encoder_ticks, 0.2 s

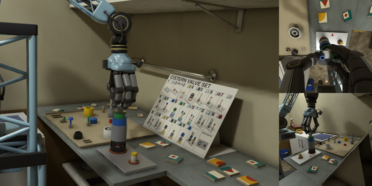R joints 3 29 -85 123 29 56 68, 181 -463 203, -10 -2 -99, -98 -14 10, 49, tips 0 -28 174, 30 20 176, 0 45 179, -30 20 176. Torso joints 500. Base. Camera -818 -86 447, 89 -41 -19, -40 -91 6
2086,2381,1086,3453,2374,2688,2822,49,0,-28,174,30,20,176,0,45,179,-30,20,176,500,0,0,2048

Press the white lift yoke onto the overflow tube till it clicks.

2088,2380,1086,3454,2373,2688,2821,34,0,-15,170,30,20,176,0,20,175,-30,20,176,499,0,0,2048
